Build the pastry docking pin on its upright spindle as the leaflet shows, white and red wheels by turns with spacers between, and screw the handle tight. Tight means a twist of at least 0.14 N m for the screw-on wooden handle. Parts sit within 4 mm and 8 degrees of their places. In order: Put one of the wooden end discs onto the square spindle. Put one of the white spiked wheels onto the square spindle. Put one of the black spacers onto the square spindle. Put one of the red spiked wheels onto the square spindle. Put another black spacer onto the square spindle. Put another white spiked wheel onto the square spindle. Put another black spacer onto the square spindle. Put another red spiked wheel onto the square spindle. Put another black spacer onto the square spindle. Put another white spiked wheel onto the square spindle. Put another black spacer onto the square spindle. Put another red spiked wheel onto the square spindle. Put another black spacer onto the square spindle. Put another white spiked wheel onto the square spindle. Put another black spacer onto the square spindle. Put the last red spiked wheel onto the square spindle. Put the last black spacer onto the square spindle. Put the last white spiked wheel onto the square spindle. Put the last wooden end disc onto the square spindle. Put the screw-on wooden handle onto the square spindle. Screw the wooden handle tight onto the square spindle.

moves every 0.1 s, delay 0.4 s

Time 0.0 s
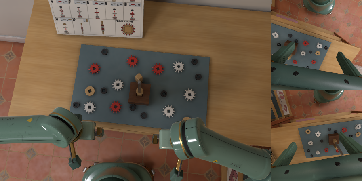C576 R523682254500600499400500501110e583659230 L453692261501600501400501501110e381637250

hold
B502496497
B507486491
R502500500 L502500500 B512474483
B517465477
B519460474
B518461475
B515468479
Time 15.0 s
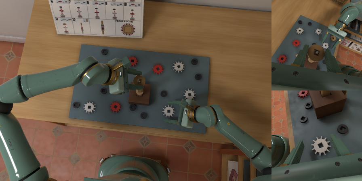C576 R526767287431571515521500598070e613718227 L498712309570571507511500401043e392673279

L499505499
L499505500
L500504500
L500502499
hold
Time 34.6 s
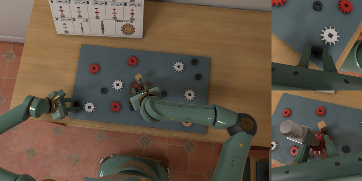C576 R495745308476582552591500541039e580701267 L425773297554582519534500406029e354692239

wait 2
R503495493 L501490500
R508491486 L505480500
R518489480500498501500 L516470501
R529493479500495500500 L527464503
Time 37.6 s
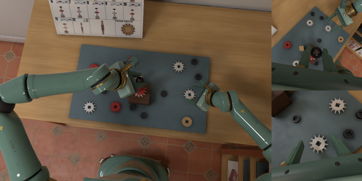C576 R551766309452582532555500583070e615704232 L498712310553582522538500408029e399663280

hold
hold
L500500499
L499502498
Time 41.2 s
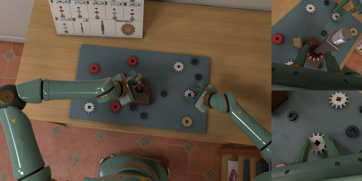C576 R551770309453582533557500582039e615706232 L496742309553582522538500408043e399679284

R469456501500504500500 L460530511e475514484
R469456500500504500500 L460531512500502500500e477514484
R468456500500505500500 L461531511
R468456500500505501500 L463530510500501500500
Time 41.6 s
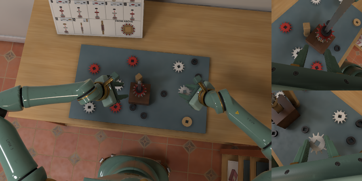C576 R541753308455582535561500579039e615701235 L479745308553582522537500407043e384680276

R468456500500504501500 L475527507500501500500
R468456500500504500500e479474524 L487522503
R469456500501504500500e478471522 L495512501
R468457500501504500500
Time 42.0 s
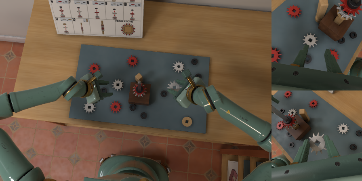C576 R528734308457582538567500575039e610694243 L461758313554582520535500406043e374686269

R466465499500504501500
R465476500500504501500
R466488500501504500500
R468497500501503500500
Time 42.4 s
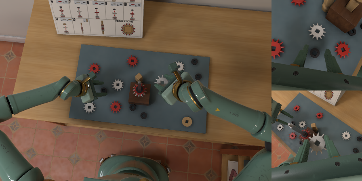C576 R514715308460582541571500570039e602683253 L456766314554582519534500406043e372690267

R479506500
R490511500
R498512499
R500510499
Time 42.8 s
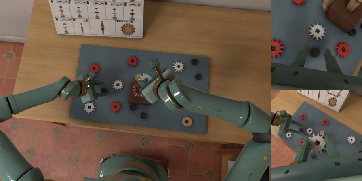C576 R499707308462582543575500566039e589675261 L456766314554582519534500406043e372690267

R500506499
hold
hold
hold
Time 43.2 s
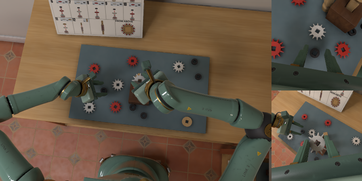C576 R495711308462582544576500565039e585676264 L456766314554582519534500406043e372690267

R500500500
R500502500
R499504500
R500504500
R500504499
R500504499
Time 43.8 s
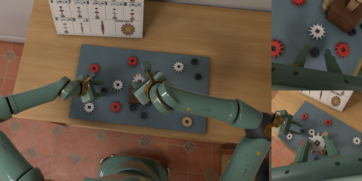C576 R495712308462582544576500566039e585677264 L456766314554582519534500406043e372690267

R500503499
hold
hold
hold
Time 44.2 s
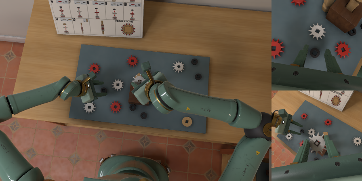C576 R495714308462582544576500566039e585679265 L456766314554582519534500406043e372690267

R500510500 L500507500500501500500
R500522500 L500514500
R500534500 L501517500
R500540499 L501514501
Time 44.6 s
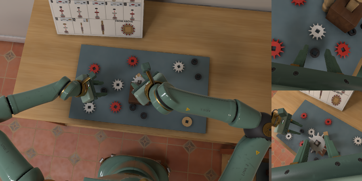C576 R495715308462582544576500566039e585679265 L456766314554582519534500406043e372690267

R501541499500500500500 L500508500
R501537500 L500502499501500500460
R500526500 L499500499500500500460
R500516499 L499500500500500500472
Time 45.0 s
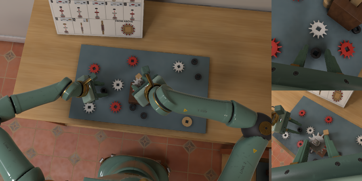C576 R495726308462582543576500566039e585684265 L456772314554582519533500406043e373693268

R500507499 L500499500
R500502499500500500531
hold
hold
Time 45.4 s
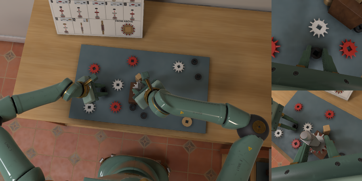C576 R495740308462582543576500565039e585693265 L456773314554582519533500406029e373694268

hold
hold
hold
R505495494 L501490499
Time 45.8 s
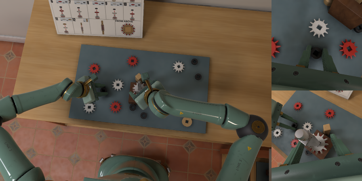C576 R495741308462582543576500565070e585695265 L456773314554582519533500406029e373694268

R511491488 L503478499
R521491484500496500500 L510465498500501500500
R528496484500491500473 L518457497
R529506493500487500500 L524453496500502501500e510476508
R526516503499485499500 L526453496500503501500e512474509
R524521508499484499500 L525453496500503500500
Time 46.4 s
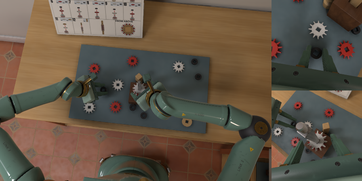C576 R497739306462582544576500565070e588694263 L457769314554582519533500406029e373692267

R523521509500483500500 L525453496
R523521508500483500500 L526453495499502500500
R523520507500484500500 L526453496500503500500
R518516506500488500500 L526453497500503500500
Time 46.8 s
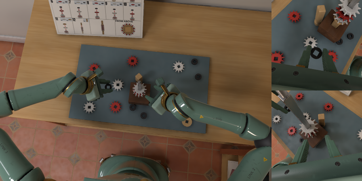C576 R509742303456582536563500578043e600695255 L466749313554582518531501405029e376682270

R512510504500492500500 L526453496500503500500e521475506
R506505502500496500500 L527455495e522474505
R502501500 L528460496500502499500e523478505
L530475496500502499500e525485507
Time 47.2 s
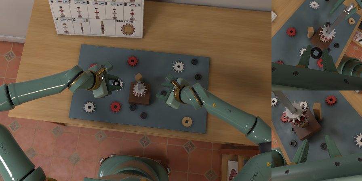C576 R519751307448582524542500591043e604698250 L477729312555582516528500404029e382673273

L530491496500502500500e527494510
L522503497e517501508
L511510497e507505505
L502512498e501504502
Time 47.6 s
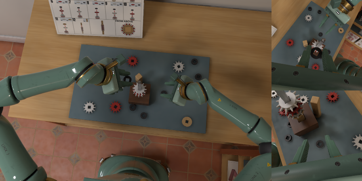C576 R522753308446581520535500594043e604699249 L489710310555582514524500403029e391662276

L500510499
L500506500
hold
hold
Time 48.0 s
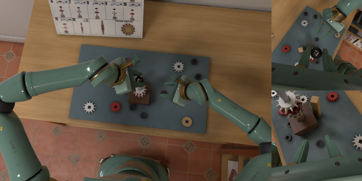C576 R522754308446582521536500593043e605700249 L498710309555582513523500403029e399662279

hold
hold
hold
L499501499
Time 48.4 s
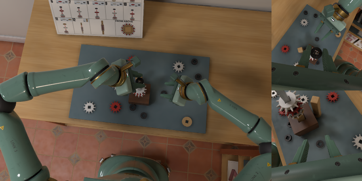C576 R522754308446582521536500593043e605700249 L498713309556582513523500403029e399663280

L499503499
L499505499
L500505500
L500504500
L500504500
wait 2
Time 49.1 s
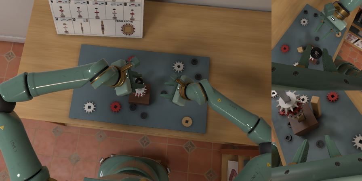C576 R522754308446582521536500593043e605700249 L498714309556582513523500403029e399663280

hold
L500509499
L500519499
L500531499
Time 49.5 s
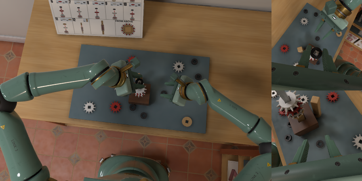C576 R522754308446582521536500593043e605700249 L498716309556582513523500403029e399664280

L500537499
L500538499
L499533499
L499524499
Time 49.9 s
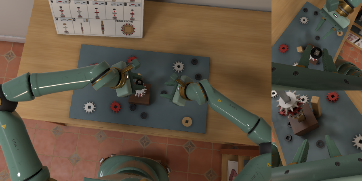C576 R522754308446582521536500593043e605700249 L498720309555582513523500403029e399666281

L500514499501500499500
L500507499
L499502500500500500514
hold
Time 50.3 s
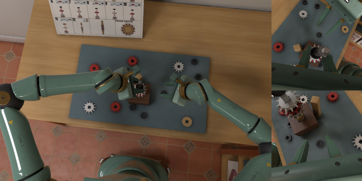C576 R522754308446582520536500593043e605700249 L498736309555582513522500403029e400674283

hold
L500499499
hold
hold
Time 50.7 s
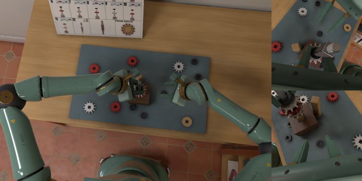C576 R522754308446582521536500593043e605700249 L498740309556582513522500403030e400676284

hold
L494495498
L485492496
L474493492500502500500
L466499488500504500527
L466514486500507500500e471507486
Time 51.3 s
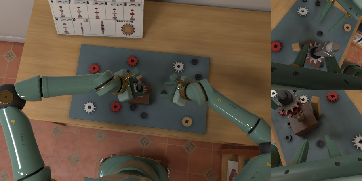C576 R522754308446582520536500593043e605700249 L498740309556582513522500403043e400676284

L471529484500509500500
L475536484499510500500
L476537484499510500500
L477537484500510500500
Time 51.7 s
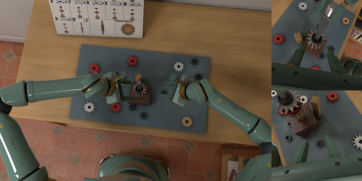C576 R522754308446582521536500593043e605700249 L486738305556582511519501402069e390676279

L479535485500509500500
L487528490500507500500
L494521495500505500500
L498511498
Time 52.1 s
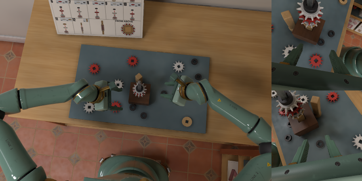C576 R522754308446582521536500593043e605700249 L475754298557582502504500400070e381683274

hold
hold
L500506501
L501513501
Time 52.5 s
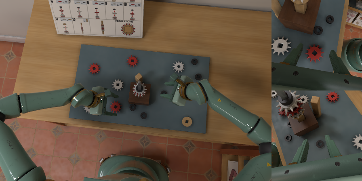C576 R522754308446582521536500593043e605700249 L470766295557582497494500400070e378690272

L501515501
L500513500e505504503
L500507500
hold
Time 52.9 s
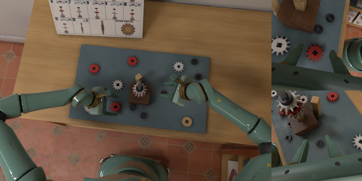C576 R522754308446582521536500593043e605700249 L470768295557582497494500400070e378691272

L500500499
L500500499500500500460
L500500499500500500460
L500499500500500500460
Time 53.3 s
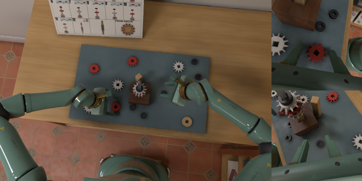C576 R522754308446582521536500593043e605699249 L471772295557582497494500400070e380693273

L500499500500500500460
hold
hold
hold
hold
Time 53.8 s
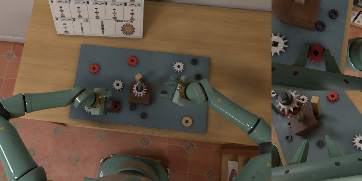C576 R522754308446582521536500593043e605700249 L471772295557582497494500400039e380693273

R500505499 L500490500500499500500
R500512499500499499500 L500478500500497500500
R500521500 L500463500500494500500
R500526500 L501453501500492500500
R500522499 L504448502500491501500
R500516499 L507448504500491501500e497473496
R500508499e499501501 L510448506500491500500e503472499
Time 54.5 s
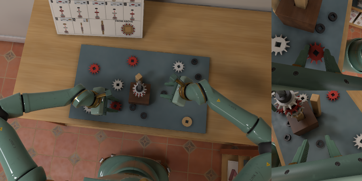C576 R522756308446582520535500594043e604701249 L471768295557582498496500400039e379691273

L513449506500491500500
L517449507500491500500
L519451508500491500500
L520452510500491500500
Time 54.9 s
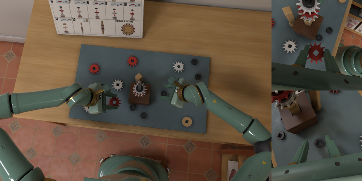C576 R522765308446582520535500594043e603705249 L472746297557582506510501400039e376680270

L521453511500491500500e522471504
L525461511500492500500
L529471512500492500500
L530485514500492500500
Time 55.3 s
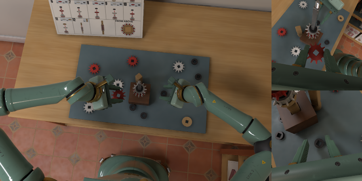C576 R522766308446582520535500594043e603705249 L479724300556582514523500403039e380669271

R500500500 L528496513501494500500
L518506509501497499500
L508511504501498499500
L502512501
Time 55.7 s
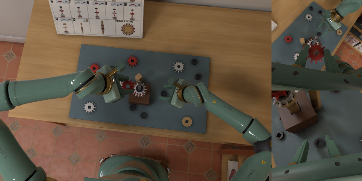C576 R522766308446582520535500594043e603705249 L489708305553582520536500407039e391658274

L500511499
L500506499
hold
hold
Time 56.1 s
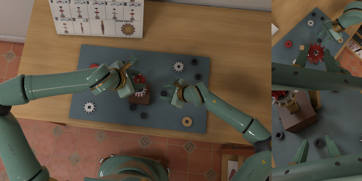C576 R522766308446582520535500594043e603705249 L498709310552582524541500409039e399657277

hold
hold
L500501500
L500503500500499500500
L499505500
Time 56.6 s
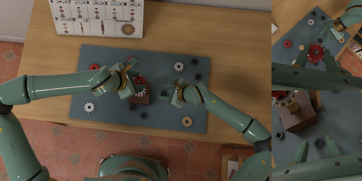C576 R522766308446582520535500594043e603705249 L498712309552582524542500409039e400659278

L499505500
L500505499
L500505499
hold
hold
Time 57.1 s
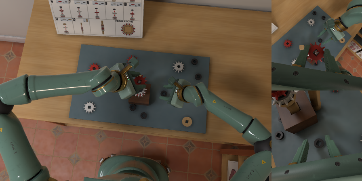C576 R522766308446582520535500594043e603705249 L498713310552582524542500409039e400659278

hold
R500507500 L500508499
R500514501 L500518499
R500516501 L500528500
